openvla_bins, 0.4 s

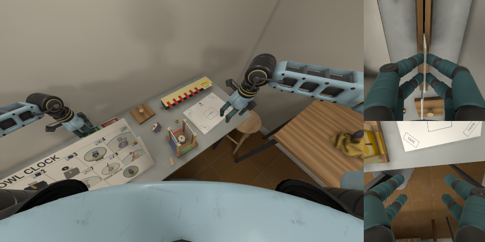R 219 -32 532, 0 50 87, 87 -43 25, 60, tips 19 -38 131, 19 38 131, -19 38 131, -19 -38 131. L -467 50 609, 0 50 87, -56 -72 41, 0, tips 19 7 130, 19 -6 131, -19 -6 131, -19 7 131. Base. Head 0 60. Camera 670, 0 -50 -87

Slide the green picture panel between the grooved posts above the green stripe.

128 128 128 128 128 128 138 128 128 128 128 128 128 128 128 128 128 128 128 128 113 101 128 128 128 0 128 128 128 128 128 128 128 128 128 128 128 128 128 128 128 128 128
